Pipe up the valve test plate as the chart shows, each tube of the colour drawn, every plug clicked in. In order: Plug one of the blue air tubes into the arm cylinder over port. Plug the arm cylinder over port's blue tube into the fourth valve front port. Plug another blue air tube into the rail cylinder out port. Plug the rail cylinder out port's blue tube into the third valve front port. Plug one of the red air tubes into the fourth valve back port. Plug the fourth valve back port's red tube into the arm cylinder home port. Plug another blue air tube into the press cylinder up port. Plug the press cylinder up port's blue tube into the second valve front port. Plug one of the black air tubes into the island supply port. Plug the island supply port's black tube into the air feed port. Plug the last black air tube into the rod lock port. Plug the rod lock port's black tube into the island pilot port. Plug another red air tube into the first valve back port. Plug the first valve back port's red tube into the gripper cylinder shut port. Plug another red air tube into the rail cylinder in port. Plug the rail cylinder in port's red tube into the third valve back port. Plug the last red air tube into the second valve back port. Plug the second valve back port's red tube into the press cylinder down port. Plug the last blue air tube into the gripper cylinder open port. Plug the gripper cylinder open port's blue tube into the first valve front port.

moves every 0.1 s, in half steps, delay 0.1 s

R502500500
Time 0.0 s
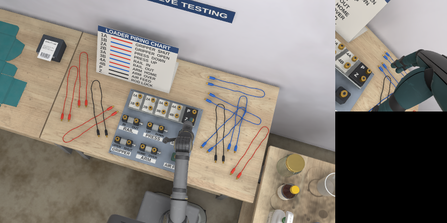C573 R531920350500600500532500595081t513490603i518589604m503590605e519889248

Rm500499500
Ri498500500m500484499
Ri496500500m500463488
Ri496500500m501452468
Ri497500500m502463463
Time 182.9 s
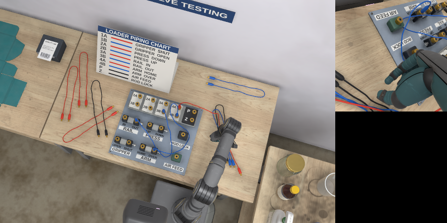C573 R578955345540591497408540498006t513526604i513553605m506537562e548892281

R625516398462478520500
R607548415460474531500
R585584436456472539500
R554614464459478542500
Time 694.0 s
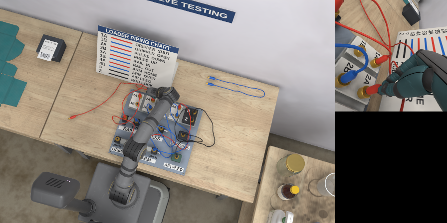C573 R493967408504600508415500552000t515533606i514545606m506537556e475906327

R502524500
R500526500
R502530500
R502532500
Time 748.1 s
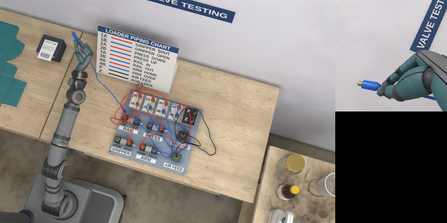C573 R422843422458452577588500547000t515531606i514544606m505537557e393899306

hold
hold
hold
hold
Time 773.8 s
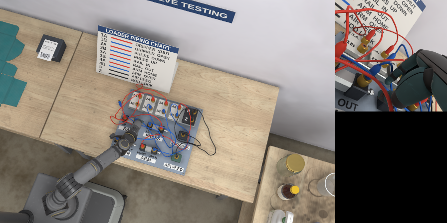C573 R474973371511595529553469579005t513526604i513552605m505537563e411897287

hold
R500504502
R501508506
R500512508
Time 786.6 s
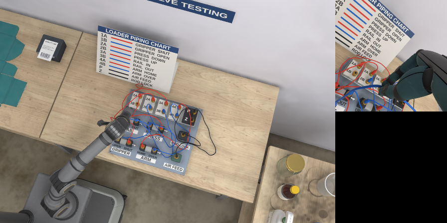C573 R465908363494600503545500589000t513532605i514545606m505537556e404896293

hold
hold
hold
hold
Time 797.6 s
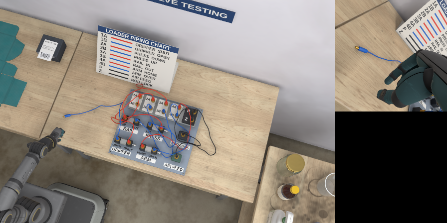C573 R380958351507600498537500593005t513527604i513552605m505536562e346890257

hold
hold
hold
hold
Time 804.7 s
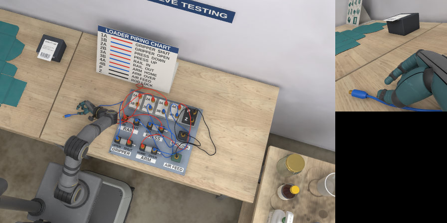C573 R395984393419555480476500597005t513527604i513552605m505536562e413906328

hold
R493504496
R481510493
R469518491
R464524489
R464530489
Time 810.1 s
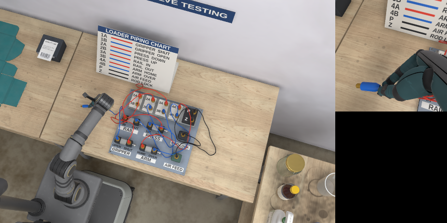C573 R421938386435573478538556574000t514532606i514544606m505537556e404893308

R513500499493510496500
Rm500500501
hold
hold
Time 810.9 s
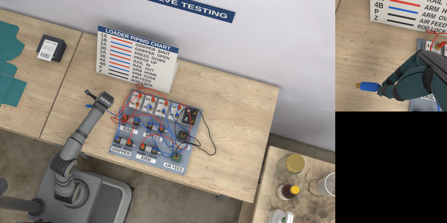C573 R424938386436574479546559566000t514532606i514544606m505537557e404893309

hold
hold
B501500500
B508495500
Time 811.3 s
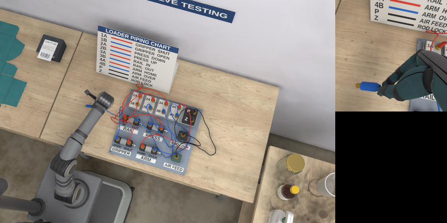C573 R424938385436574479546559566000t514532606i514544606m505537557e404893309

Ri501493498 B521487500
B535479500
B541476500
B537478500
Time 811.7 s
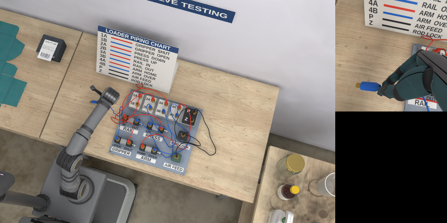C573 R432938393436574479546559566000t514532606i514545606m505537557e410893314

B525485500
hold
hold
hold
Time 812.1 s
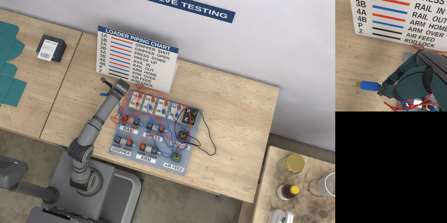C573 R440938400436574478546559566000t515532606i514545606m505537557e420893323

hold
hold
hold
hold
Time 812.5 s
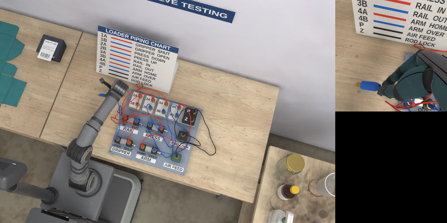C573 R439938399436574479546559566000t515532606i514545606m505537557e419893322

R511500498493510494500
R521498499486522490500
R534498496478538482500
R544498496473548477500
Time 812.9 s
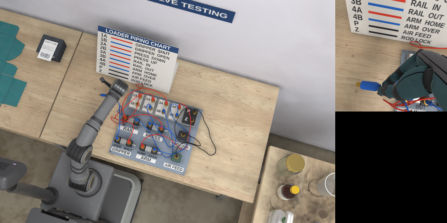C573 R441938399437575480552560560000t515532606i514545606m505537557e419893323

R555498493470558470500
R563498493471566466500
R568498492474570463500
R570496490476572461500
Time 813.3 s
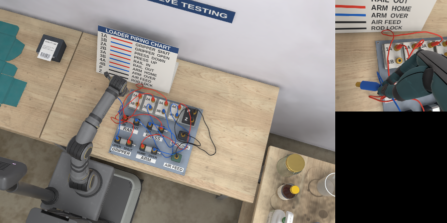C573 R450938398444581486576558530000t515532606i514545606m505537557e419894326

R570498490481572458500
R568498492484572457500
R565506493484570453500
R559516494484568453500
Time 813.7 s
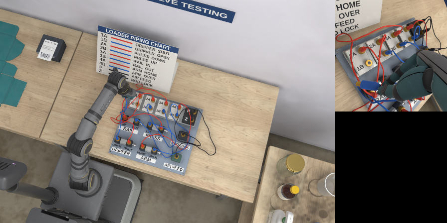C573 R461938397460592497591540490000t515532606i514545606m505537557e419896330

R550542496481564450500
R538568497477558451500
R525598500470542464500
R512614503468526480500
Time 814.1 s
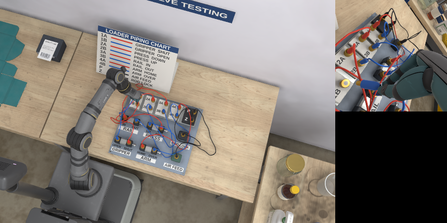C573 R469944396482598497590516459000t515532606i514545606m505537557e417900337

R505610503472512495500
R503590503479504501500
R502556500487500503500
hold
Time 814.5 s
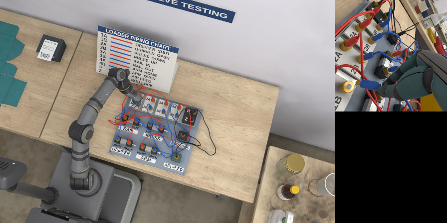C573 R471962396489598482585500447000t515532606i514545606m505537557e417907346

hold
hold
hold
R498502500
R494506499
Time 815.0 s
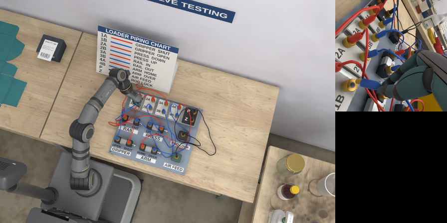C573 R471964396488597480585500448000t515532606i514545606m505537557e417909348

R492510498
R495512497
R497512497
R500512498
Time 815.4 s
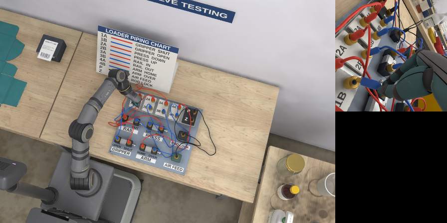C573 R470966396488597480585500448000t515532606i514545606m505537557e416909348

R500510500
R502510500
R501508502
R501506502
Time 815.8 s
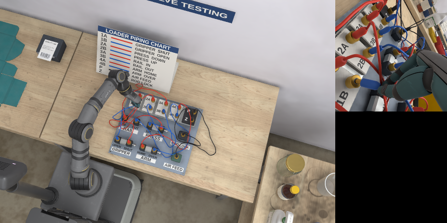C573 R470967396488597480585500448000t515532606i514545606m505537557e416909348

hold
R501504502
hold
Ri502491497
Rt499510497i502490497m500500499
hold
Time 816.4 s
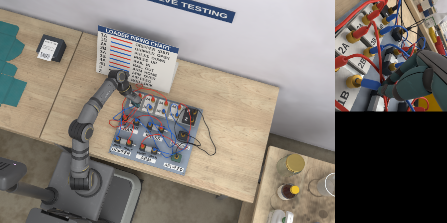C573 R470968396488597480585500448000t515532605i514545606m505537557e416909348

Rm500500498
R503502503
R504500507
R507500512
R508498516
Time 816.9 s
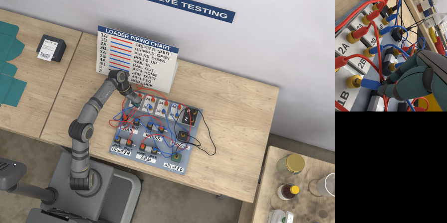C573 R470968396488597480585500448000t515533605i514545606m505537555e416909348

R510498519
R511500521
R511502521
R510504517
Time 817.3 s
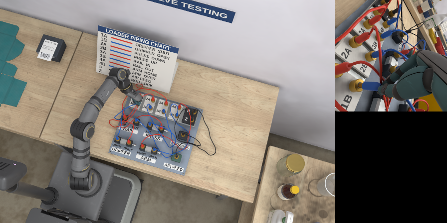C573 R471967399488597480585500447000t515533605i514545606m505537555e418912350

R505504512509500496500
R501506504521500489500
R498506500526500486500
R499506498521500489500
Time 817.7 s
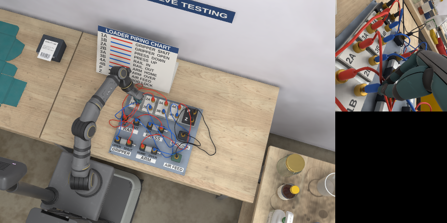C573 R472967401490598484585500448000t515533605i514545606m505537555e418912350

hold
hold
hold
hold
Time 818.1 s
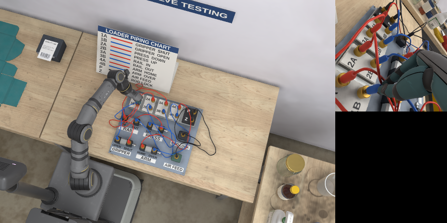C573 R472967401495600493585501448000t515533605i514545606m505537555e415908347

R501510502
R501516502
R501522502
R501524502
R500528502
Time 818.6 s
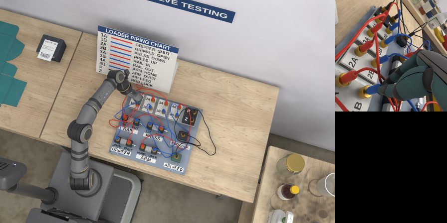C573 R472968401495600493585501448000t515533605i514545606m505537555e415908347

R500532502
hold
hold
hold
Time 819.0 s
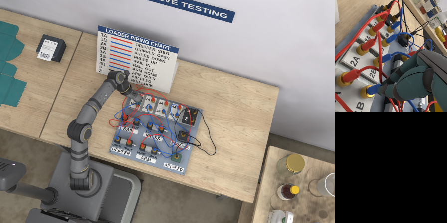C573 R472969401496600494585500448000t515533605i514545606m505537555e415908347

R501516502
R501510502t498506498i500494498m500500502
R501502502t498499499i499502499m500500505
R503496505t498494499i499507499m500499506
R510480517t498494499i499509499m500500505
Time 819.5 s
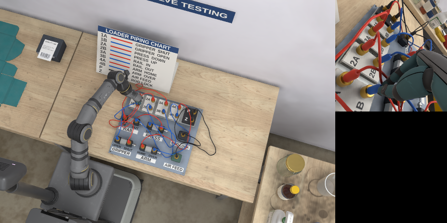C573 R472969401495600493585501448000t514532605i514545606m505537557e415908347

R521460532t498493499i499509498m500500503
R525424535t499497500
R518392527t500499500i500502500
R506366499
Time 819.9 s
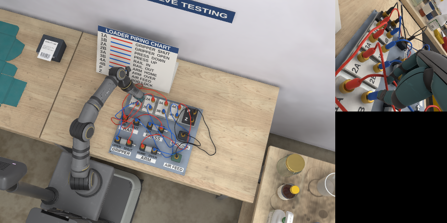C573 R474965404495600493585501448006t513526604i513553604m505537562e418911350

R493356470i500499501
R482368438i500499501
R476390418
R477422416
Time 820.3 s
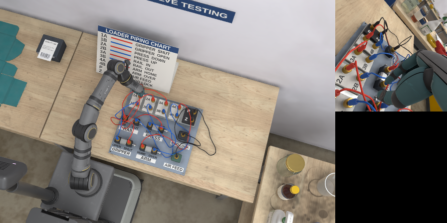C573 R474942403495600493585501448007t513526604i513554605m505537562e419909347

R480450427
R486474454
R493488476
hold
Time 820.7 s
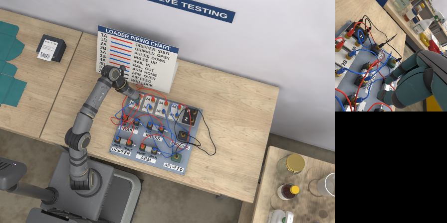C573 R471932390495600493585501448007t513526604i513553606m505537562e415899336

hold
hold
hold
hold
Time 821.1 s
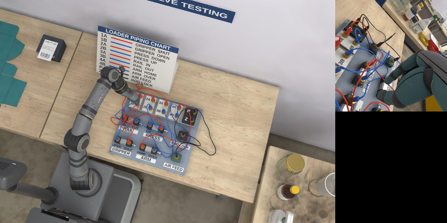C573 R470931389495600493585501448007t513526604i513553606m505537562e415899335

hold
hold
hold
hold
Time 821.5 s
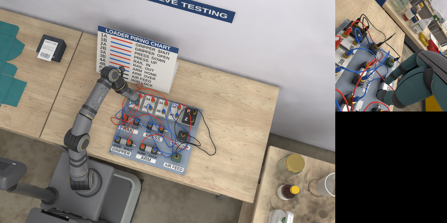C573 R470931389495600493585501448007t513526604i513553606m505537562e415899335

done
